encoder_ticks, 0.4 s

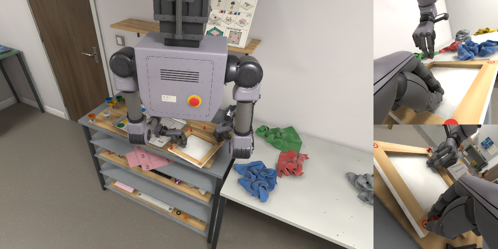R joints -9 5 101 46 -85 -88, 336 -180 70, 9 7 -99, 6 100 8, 1, tips 16 37 125, 21 54 126, 5 52 125, -12 42 56, -28 40 50. L joints -6 -2 81 65 -83 -78, 280 36 39, -26 -53 -81, -35 83 -43, 0, tips 14 -45 123, 21 -52 126, 5 -51 124, -12 -42 59, -27 -39 53. Torso joints 737. Base. Camera -759 -111 1019, 78 10 -61, 14 -99 2
1942,2108,3202,2576,1086,1043,1,16,37,125,21,54,126,5,52,125,-12,42,56,-28,40,50,1978,2020,2965,2792,1099,1160,0,14,-45,123,21,-52,126,5,-51,124,-12,-42,59,-27,-39,53,737,0,0,2048

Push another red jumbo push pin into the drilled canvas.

1945,2102,3186,2570,1095,1032,0,16,49,121,20,45,123,5,48,123,-12,43,56,-27,39,51,1980,2021,2955,2786,1103,1157,0,16,-59,117,20,-43,122,5,-42,120,-12,-44,55,-28,-41,50,737,0,0,2048
